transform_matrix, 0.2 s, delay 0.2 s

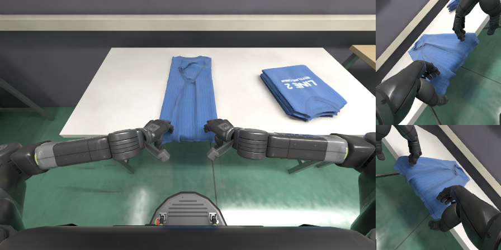R 374 -99 33, 13 5 -99, 90 41 14, 63, tips 15 8 124, 21 85 125, 4 86 126, -12 86 121, -28 88 109. L 370 93 33, 13 -6 -99, -89 43 -14, 63, tips 15 -8 124, 21 -86 125, 4 -86 125, -12 -86 122, -28 -88 109. Base. Head 0 52. Camera 100 0 535, 56 0 -83, 0 -100 0
right matrix: -0.413 0.902 0.127 0.374 0.911 0.410 0.053 -0.099 -0.004 0.138 -0.990 0.033; gripper: 0.063; thumb: 0.015 0.008 0.124; index: 0.021 0.085 0.125; middle: 0.004 0.086 0.126; ring: -0.012 0.086 0.121; little: -0.028 0.088 0.109
left matrix: -0.434 -0.892 0.127 0.370 -0.901 0.430 -0.060 0.093 -0.001 -0.141 -0.990 0.033; gripper: 0.063; thumb: 0.015 -0.008 0.124; index: 0.021 -0.086 0.125; middle: 0.004 -0.086 0.125; ring: -0.012 -0.086 0.122; little: -0.028 -0.088 0.109
base: 0.000 0.000 0.000
head: 0.002 0.906

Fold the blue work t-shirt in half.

right matrix: -0.414 0.902 0.126 0.371 0.910 0.410 0.053 -0.100 -0.004 0.137 -0.991 0.034; thumb: 0.015 0.007 0.124; index: 0.020 0.086 0.125; middle: 0.004 0.086 0.125; ring: -0.013 0.085 0.122
left matrix: -0.436 -0.891 0.127 0.368 -0.900 0.432 -0.058 0.094 -0.003 -0.139 -0.990 0.034; thumb: 0.015 -0.007 0.125; ring: -0.012 -0.085 0.122
head: 0.002 0.905
